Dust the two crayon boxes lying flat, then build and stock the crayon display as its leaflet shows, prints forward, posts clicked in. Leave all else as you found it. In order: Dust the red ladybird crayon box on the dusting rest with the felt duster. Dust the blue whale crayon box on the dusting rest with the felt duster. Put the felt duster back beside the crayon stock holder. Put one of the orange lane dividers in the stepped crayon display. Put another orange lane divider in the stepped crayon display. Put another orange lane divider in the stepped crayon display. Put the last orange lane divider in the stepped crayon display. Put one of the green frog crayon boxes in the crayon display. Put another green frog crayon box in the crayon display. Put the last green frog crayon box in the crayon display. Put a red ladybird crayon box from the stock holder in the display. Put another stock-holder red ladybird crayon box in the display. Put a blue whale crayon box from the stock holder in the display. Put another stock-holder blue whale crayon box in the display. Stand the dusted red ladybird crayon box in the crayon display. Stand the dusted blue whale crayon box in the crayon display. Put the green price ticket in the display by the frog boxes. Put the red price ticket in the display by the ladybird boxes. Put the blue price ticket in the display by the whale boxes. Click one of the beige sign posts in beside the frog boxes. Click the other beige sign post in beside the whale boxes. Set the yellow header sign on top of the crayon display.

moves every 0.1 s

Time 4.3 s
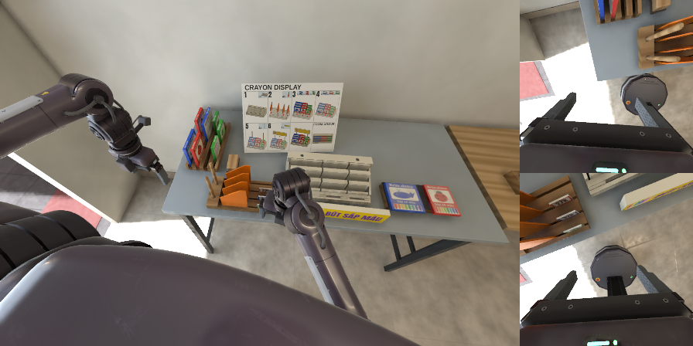C556 R518654312500600500593500464110e552623230 L416639344500600500594500465110e381557282 E521555

R501499499 L501499498
R501499499501500500500
R503499502503499499500
R508498506506499497500 L500499499
R512496512509498495500
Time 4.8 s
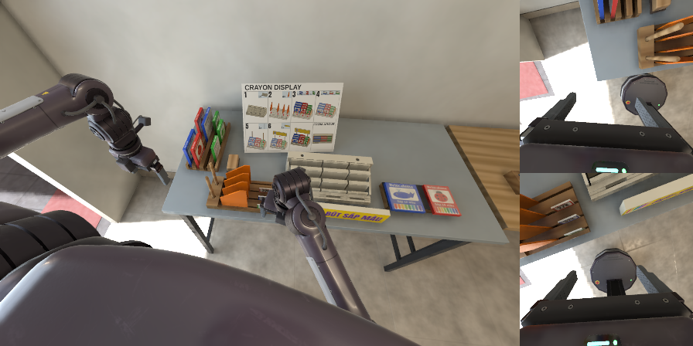C556 R520654313502600505594500465110e554623230 L416639344500600500594500465110e381557282 E521555

R516494516512496494500
R518491519515495493500e526498505
R518488521518493492500e531496505
R517486520519491492500e537493505
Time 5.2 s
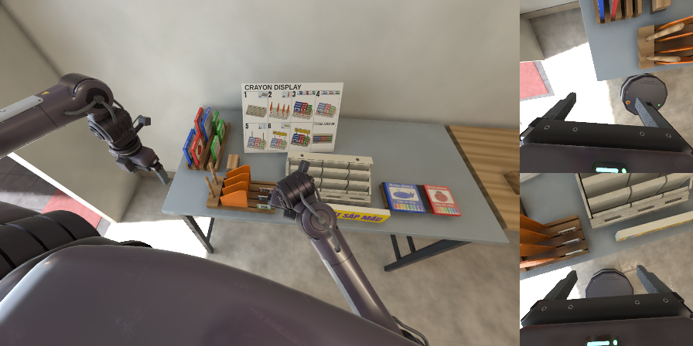C556 R527650322512595527596496472110e566622232 L416639344500600500594500465110e381557282 E521555

R516486518519489493500e542490505
R514486513518487495500e545487504
R511487507517485496500e547482502
R510491499513484497500e548477501
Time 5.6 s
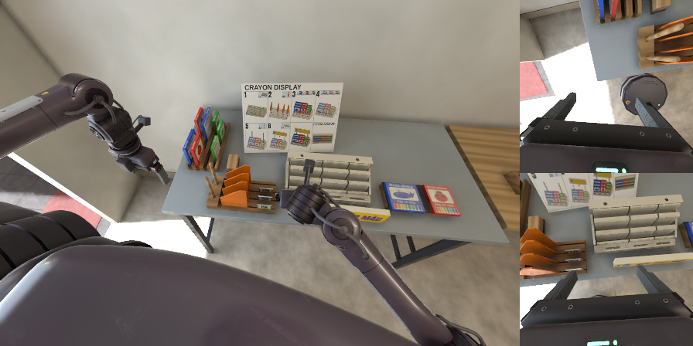C556 R533644329512583555599492490110e587616234 L416639344500600500594500465110e380557282 E521555

R510496491509483497500e546474498
R510501482505483498500e544471495
R513506473500484499500e541469492
R517510465496485500500e537467489
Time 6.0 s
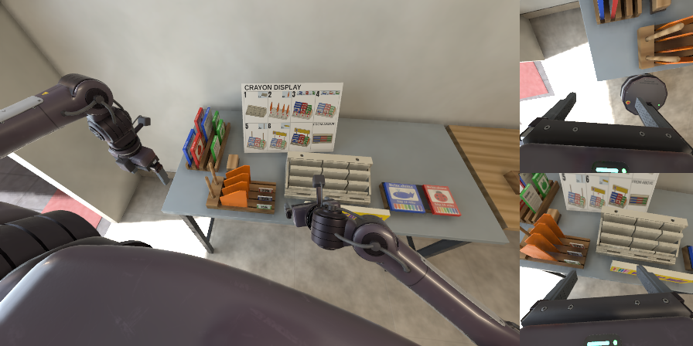C556 R537644323501577564599489511110e607602232 L416639344500600500594500465110e380557282 E521555

R520513459492487500500e533467487
R523514454489490500500e528467486
R525513452487493500500e524468486
R526512453486496500500e519471486
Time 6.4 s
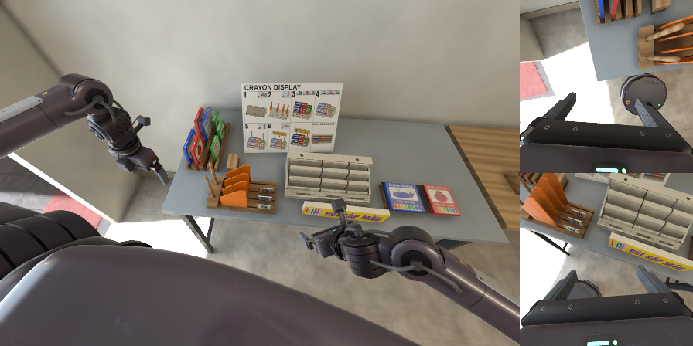C556 R546650305491585552595492530110e620587225 L415639344500600500594500465110e380558282 E521555

R525509455487498500500e514474485
R523506459488499500500e511476487
R519504465489500499500e509483490
R515503472491501499500e506487493
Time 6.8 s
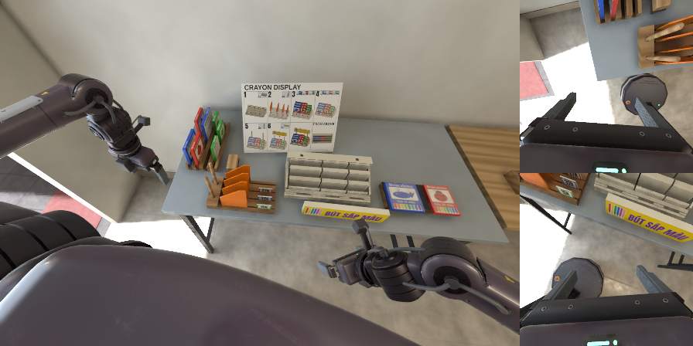C556 R556653286490593535594498534110e626576218 L415639344500600500594500465110e380557282 E521555

R510502480494501500500
R506501489497501500500
hold
hold
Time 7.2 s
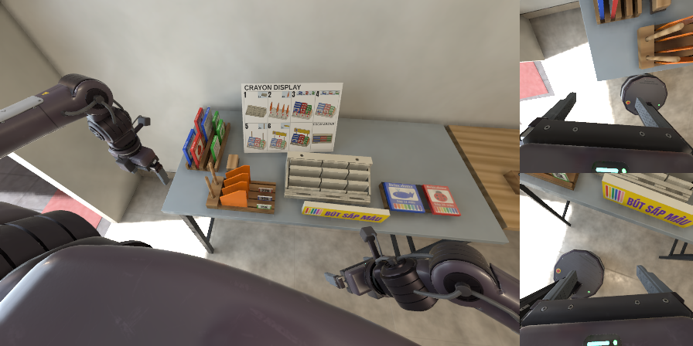C556 R560654279491596528595500532110e627574216 L415640344500600500594500465110e380557282 E521555

hold
hold
L501499499
L503499499
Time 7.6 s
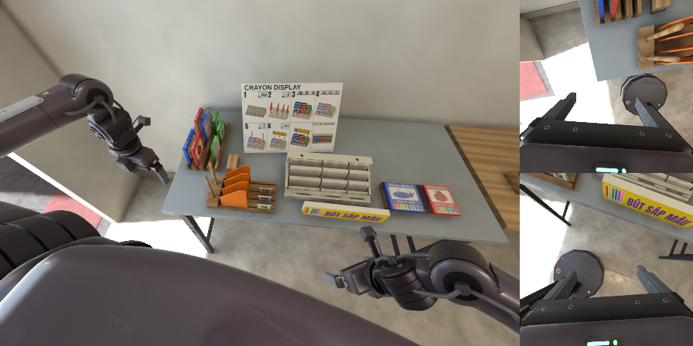C556 R560654279491596528595500532110e627574216 L416640344500600500594500465110e380557282 E521555

L504500500501500500500
L505500500501500499500e501502502
L506500501501500499500e501503502
L507501502502500499500e501502502
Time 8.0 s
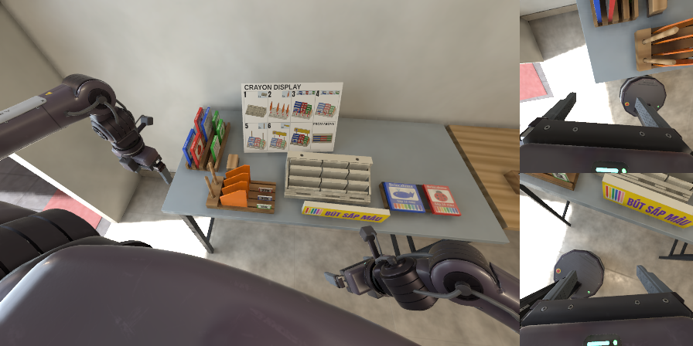C556 R560654279491596528595500532110e627574216 L418640345501600501594499465110e380558283 E521555

L508501502502501499500e502501504
L510501503502501499500e502500505
L511501504502500499500e502498506
L511501503502500499500e502497506
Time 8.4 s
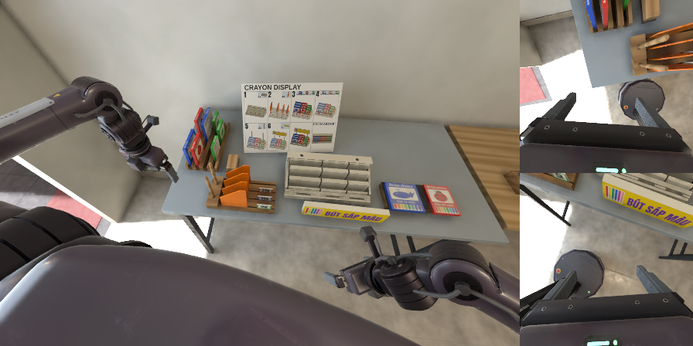C556 R560654279491596528595500532110e627574216 L422641347503600504593499464110e381559284 E521555

L512501504502501498500e502500505
L512501504502501498500e502500505
L512501504503500498500e502499505
L513500504503500499500e503499507
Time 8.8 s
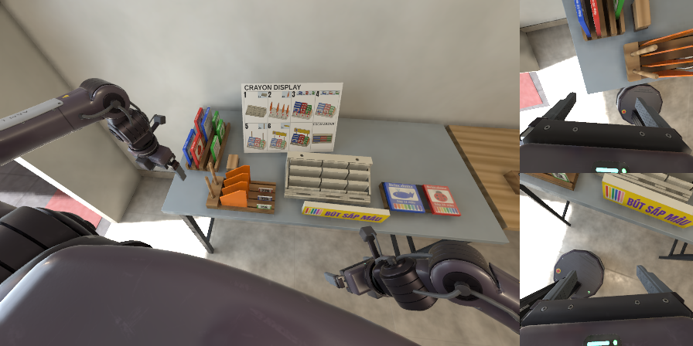C556 R560654279491596528595500532110e627574216 L428642350506600507593498463110e382559286 E521555

L513499505503501499500e503500507
L512498506504501498500e502500504
L511500504e502500505
L511499505503500499500e502500505
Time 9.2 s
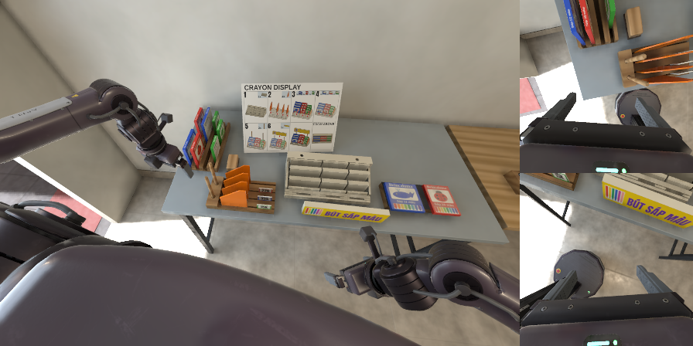C556 R560654279491596528595500532110e627574216 L433642352507599511593497462110e383558289 E521555

L511498506504500499500e502502504
L511499504503500499500e503500506
L511498505503500499500e503501506
L509497506503500499500e502499505
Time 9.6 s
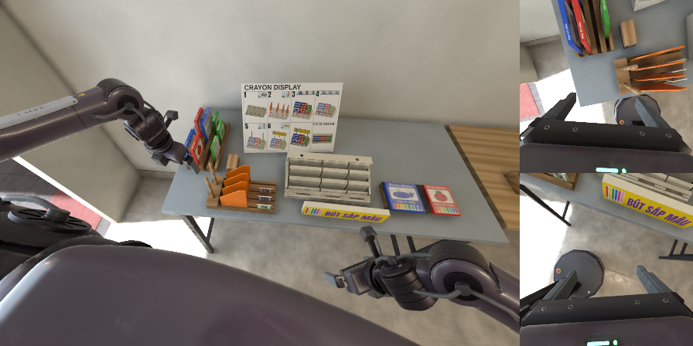C556 R560654279491596528595500532110e627574216 L438642356509598516593498462110e384557291 E521555

L508498504503500499500e502499504
L508497505504500499500e502499504
L507498503503500499500e502499504
L505497504503500499500e502498504
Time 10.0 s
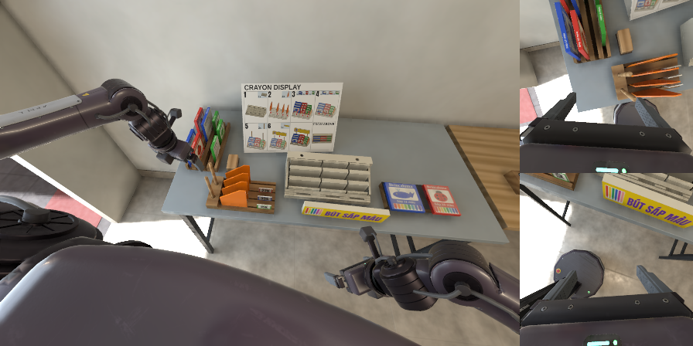C556 R560654279491596528595500532110e627574216 L441641358510597521593498462110e384556292 E521555

L504497504502500500500e502499505
L504497504503499500500e502499504
L504497503e501499503
L503498501502499499500e501499502
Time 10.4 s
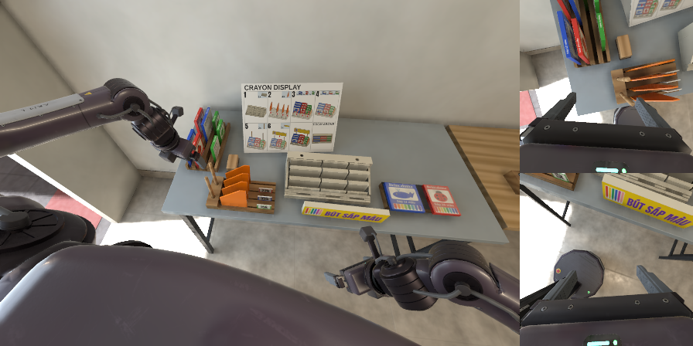C556 R560654279491596528595500532110e627574216 L442640360510597524593500463110e385555293 E521555

L503498502e500499502
L502498501502500500500e501499503
L502498501
L501498501501499500500
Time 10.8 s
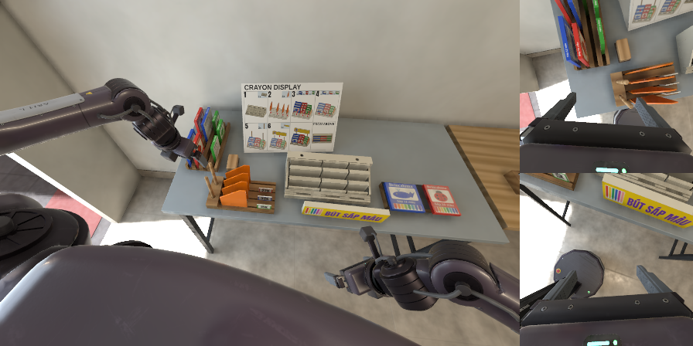C556 R560654279491596528595500532110e627574216 L443639362510596526593500463110e385554293 E521555

L501498500
hold
L501499499501500500500
hold
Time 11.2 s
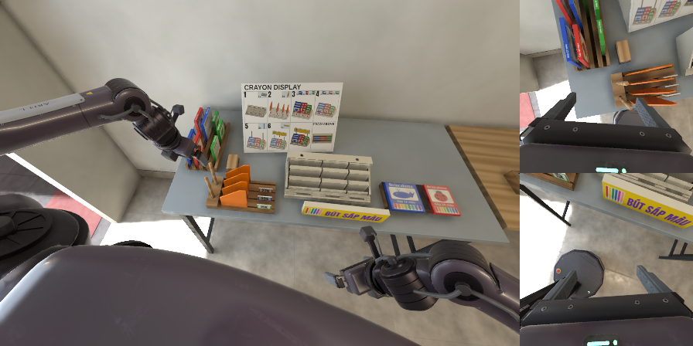C556 R560654279491596528595500532110e627574216 L444639362510596527593500464110e385554293 E521555

L500499499
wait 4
L500498498
hold
hold
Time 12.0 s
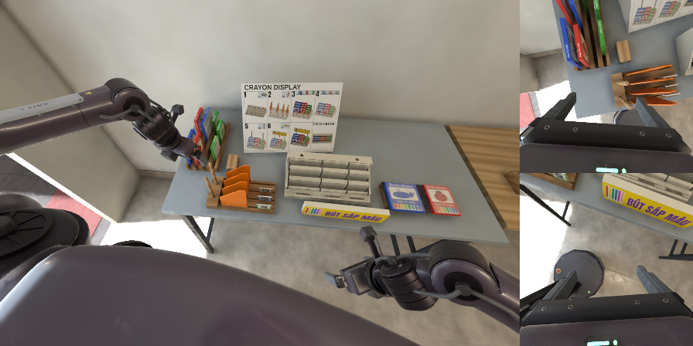C556 R560654279491596528595500532110e627574216 L444639362510596527593500464110e385554293 E521555

R519491505500501499500
R538483512501502497500
R549480514502502496500 L501499498
R553479516502502496500
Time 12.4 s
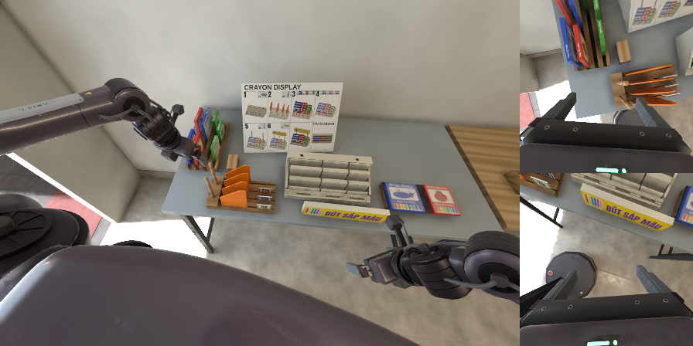C556 R576647285496595530595495530110e628566210 L444639362510596527593500464110e384554293 E521555

R554478517502503496500
R554477517502503496500
R554477517502503496500
R553477517502503495500
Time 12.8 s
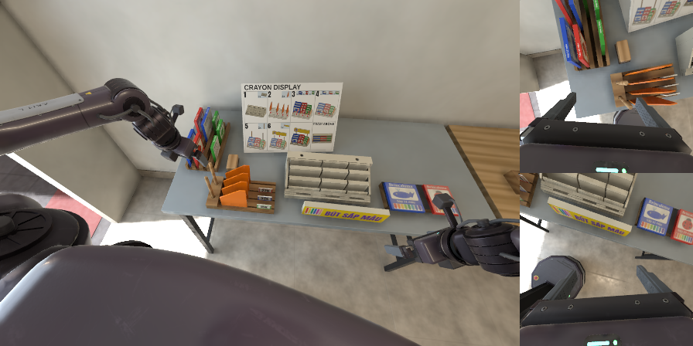C556 R601637293503595532596489525110e629558204 L444639362510596527593500464110e384554293 E521555

R553477517502502495500
R553477517502502496500
R553477517502503496500
R550478516502503496500
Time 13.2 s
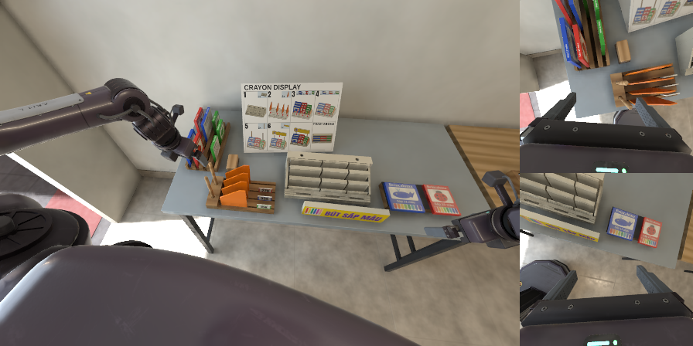C556 R624627301510593535596482522110e629556203 L444639362510596527593500464110e384554293 E521555

R543481513501502496500
R533486510501502497500
R518491506
hold
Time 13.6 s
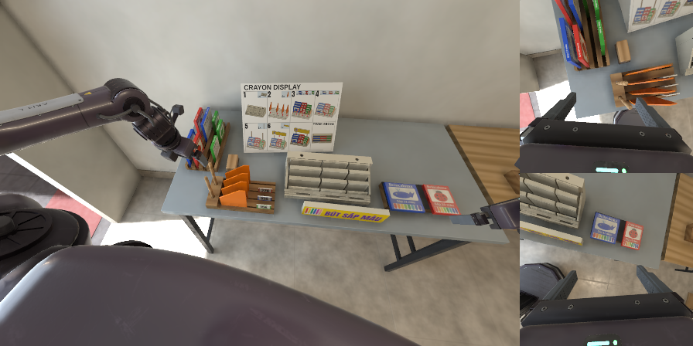C556 R636622305513593536596479519110e629556206 L443639361510596527593500464110e384554293 E521555

hold
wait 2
R500500499
R500500498
hold
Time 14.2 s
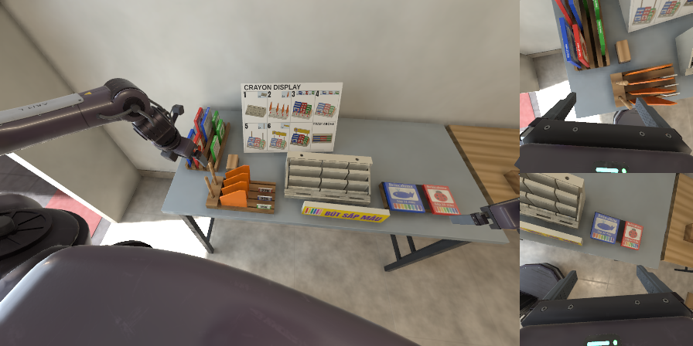C556 R636622305513592536596479519110e629556206 L443639362510596527593500464110e384554293 E521555

hold
hold
R500499499500500499500 B502498500
B508492500
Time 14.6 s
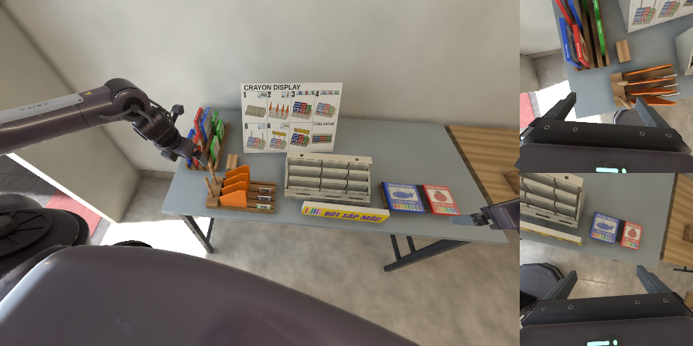C556 R636622305514592536596478519110e630556206 L444639362510596528593500464110e384554293 E521555

B517484500
B526476501
B534468501
B540462501
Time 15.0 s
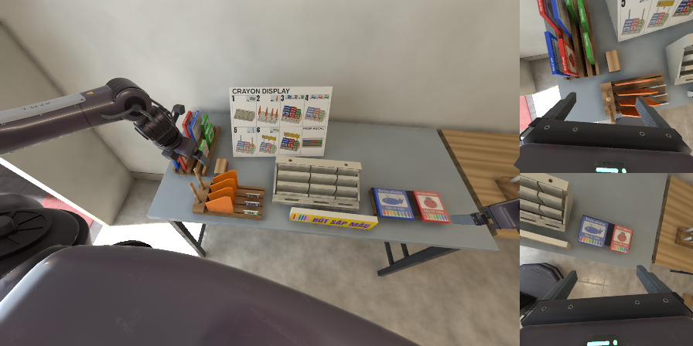C556 R637622305514592536596478519110e628556205 L445639362511596527593500464110e383554293 E521555

B543459500
B545458500
R497498497 B545457501
B544459501
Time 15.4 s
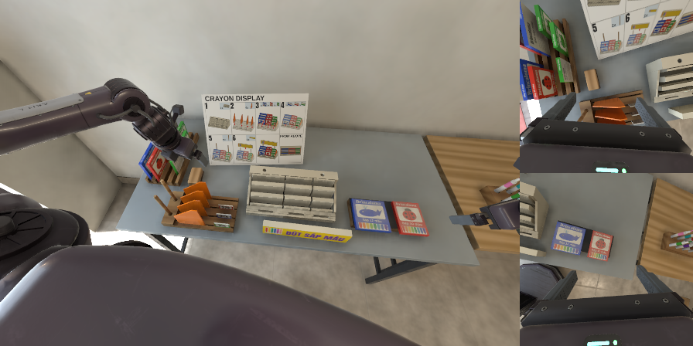C556 R636622304514592536596478519110e626556204 L443639361510596527593500464110e381554291 E521555

B540462501
B535466501
B529472501
B522480500
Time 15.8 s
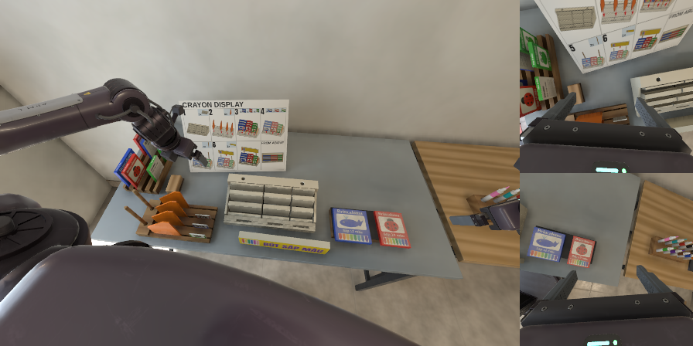C556 R635623304514592536596478519110e626556204 L443639361510596527593501464110e381553291 E521555

B513489500
hold
hold
hold
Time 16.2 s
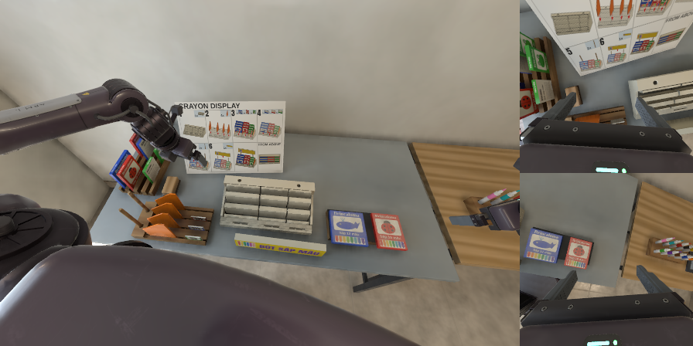C556 R635622304514592536596478519110e629556205 L443639361510596527593500464110e384553292 E521555

hold
R503502501
hold
hold
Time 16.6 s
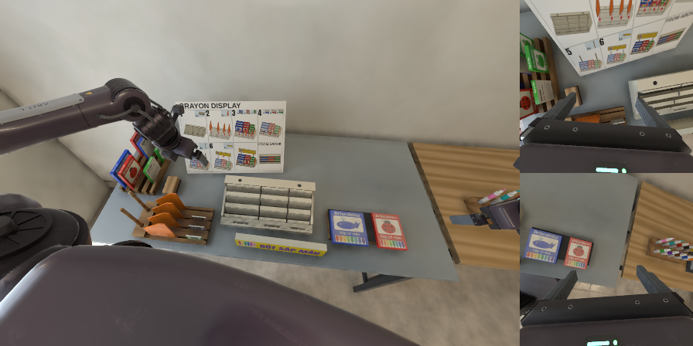C556 R636622305514592536596478519110e629556206 L444639362510596527593500464110e384554293 E521555

hold
hold
hold
L485515501496496501460
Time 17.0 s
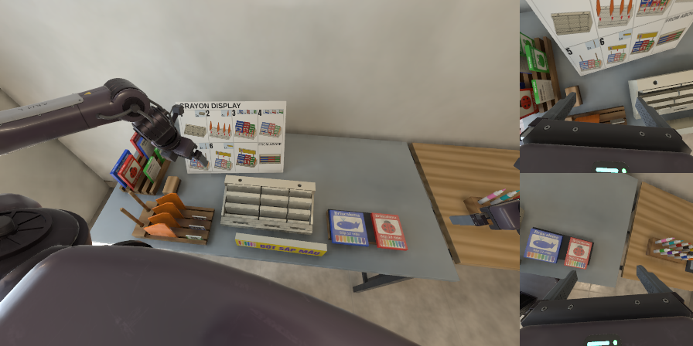C556 R636622305514592536596478519110e629556206 L443640362510596527594500465110e384554293 E521555

L470532502492491501460
L461543503490488502460
L456547503489487502500
L454547502489487502500
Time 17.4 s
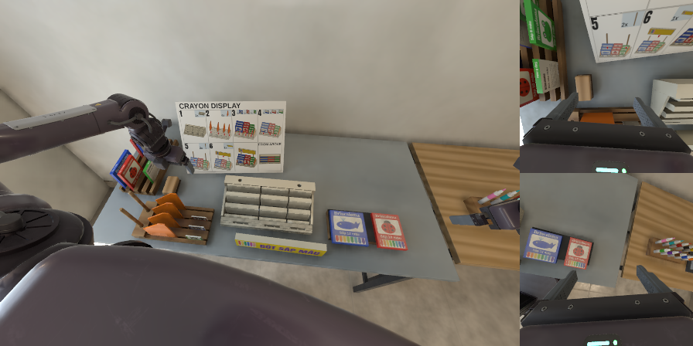C556 R636622305514592536596478519110e629556206 L427657363504599514598498480102e387558296 E521555

L456544501490488502464
L465535501492490502500
L474526501494492502500
L486514500497495501500
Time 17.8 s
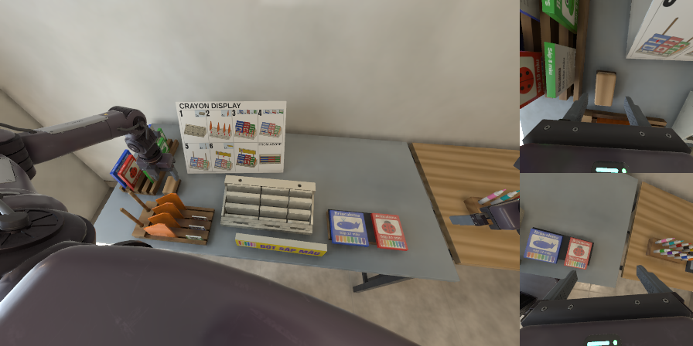C556 R636622304514592536596478519110e629556206 L411674364501600500600499497066e393566302 E521555

L496504499
L500499499500500501500
hold
hold
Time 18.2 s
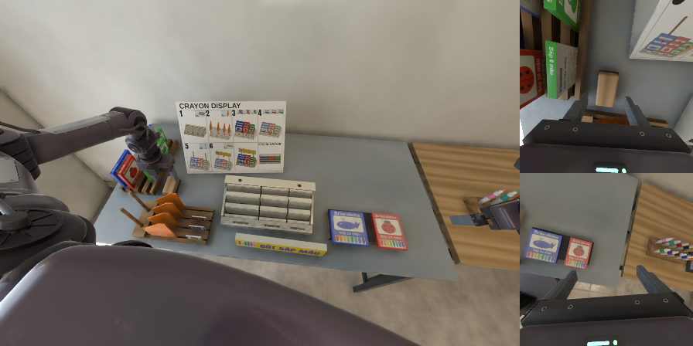C556 R636622304514592536596478519110e629556206 L411675364500600500600500498066e393567303 E521555

hold
hold
L499510499500502500500
L498520498500504500500
L499522497
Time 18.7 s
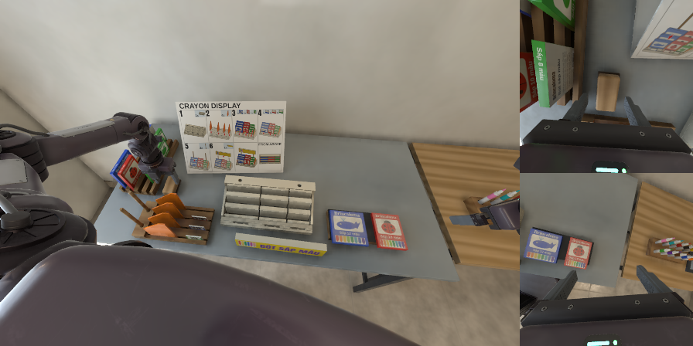C556 R636622304514592536596478519110e629556206 L410680364500600499600500494066e395569304 E521555

L500520498
L500518499
L499516499
L500509499501500500500
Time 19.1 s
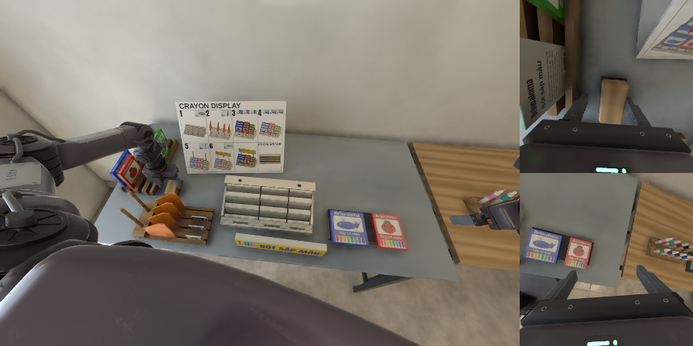C556 R636622304514592536596478519110e629556206 L410688364500600500600500494066e398574305 E521555

L500503499
L499500499
L499499499500500500460
L499499499500500500460
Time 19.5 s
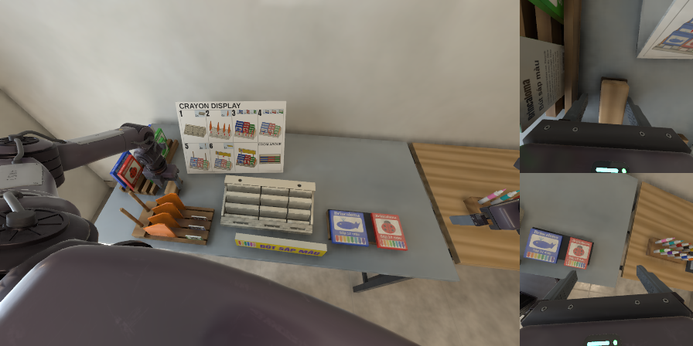C556 R636622304514592536596478519110e629556206 L410689364500600500600500494066e398574305 E521555

L500499499500500500460
hold
L500499499500500500460
L500499499500500500490
L500499499500500500490
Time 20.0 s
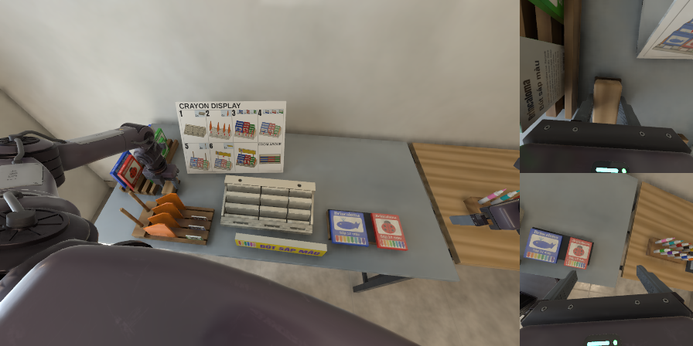C556 R636622304514592536596478519110e629556206 L410689364500600500600500494043e398574305 E521555

L500499499500500500490
hold
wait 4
L501487499
L504474498500501500500e492485498
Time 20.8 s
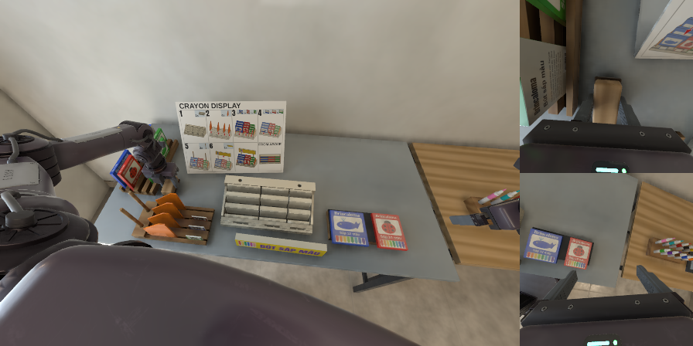C556 R636622304514592536596478519110e629556205 L411685364500600500600500494043e398573305 E521555

L519470495500506500500e492484498
L538472492500512500500e496490499
L549473490500515500500e501494504
L555473490500516500500
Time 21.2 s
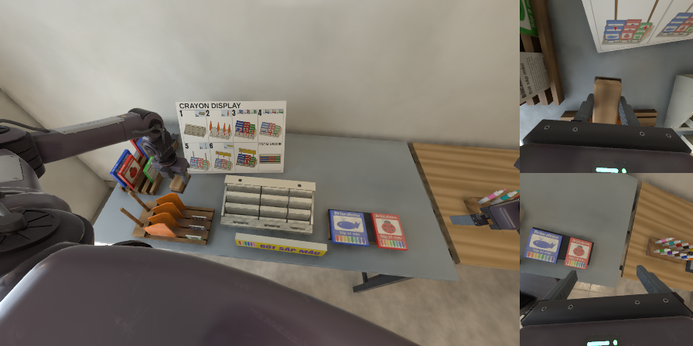C556 R636622304514592536596478519110e629556206 L425674362500600500598500479043e395567304 E521555

L557473489500517500500
L557473489500517500500
L556474489499517500500
L557476489499517500500e525503522
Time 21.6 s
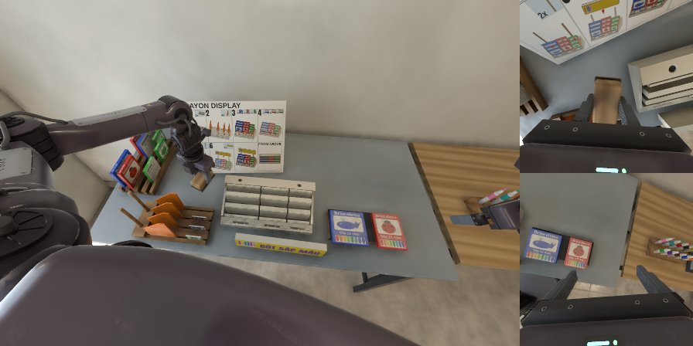C556 R636622304514592536596478519110e629556206 L453661356500600500587500451043e399568309 E521555

L559480489500518500500e530497526
L561485489500518500500e536489530
L561490488500517500500e542485531
L561494489500517500500e547488528
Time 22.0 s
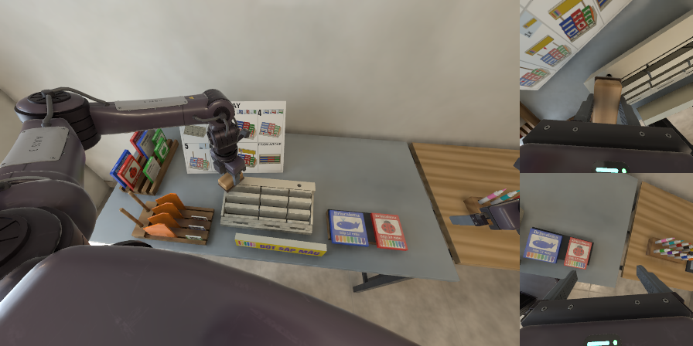C556 R636622304514592536596478519110e629556206 L480655351499600500571501429043e414564321 E521555

L561498488500517500500e551491524
L560499488500517499500e553496519
L559499489500516499500e556494515
L555499489500515500500e555494510
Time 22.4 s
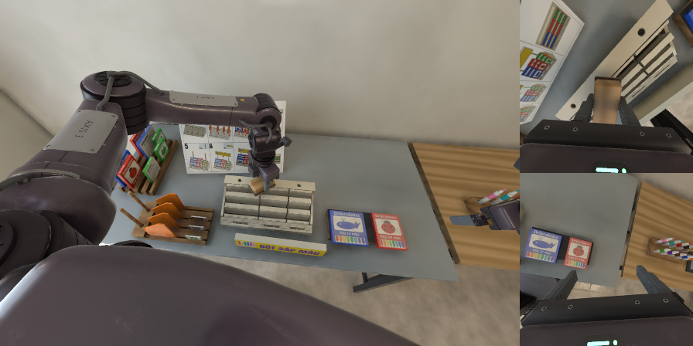C556 R636622304514592536596478519110e629556205 L507655347500600500550500414043e437560330 E521555

L545498491500513500500e547496505
L532499493500509500500
L516499497500505499500
hold
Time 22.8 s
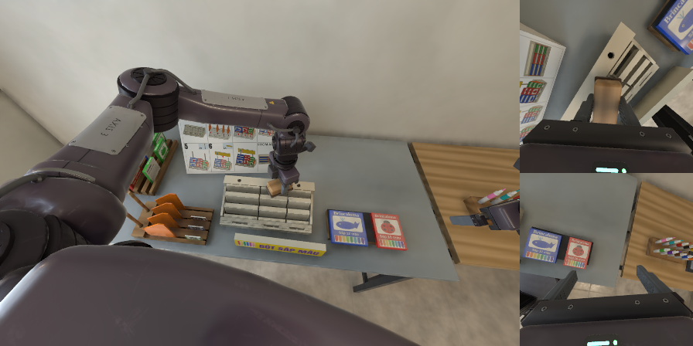C556 R635622304514592536596478519110e628556205 L519655344499600500540500408043e451560331 E521555

hold
L498499499
hold
hold
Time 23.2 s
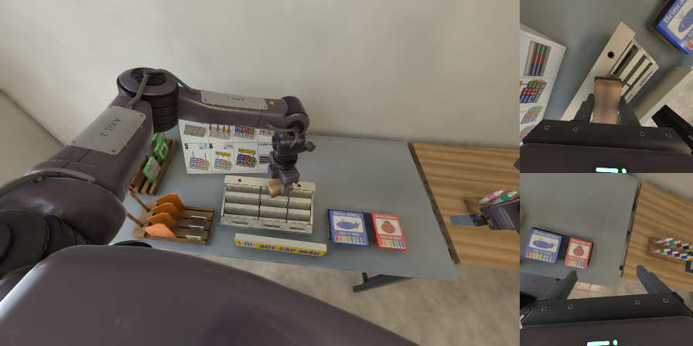C556 R635622304514592536596478519110e629556205 L519655344500600500540500408043e452560331 E521555

B501499496
B505496486
B511493472
B516489459
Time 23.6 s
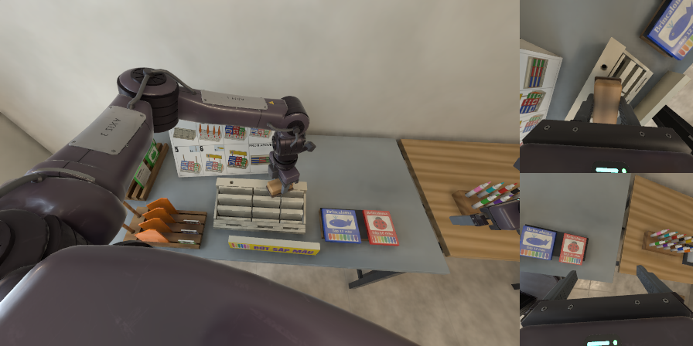C556 R636622304514592536596478519110e630556206 L520655345500600500540500408043e453560332 E521555

B521485447
B524483438
B526481432
B526480429
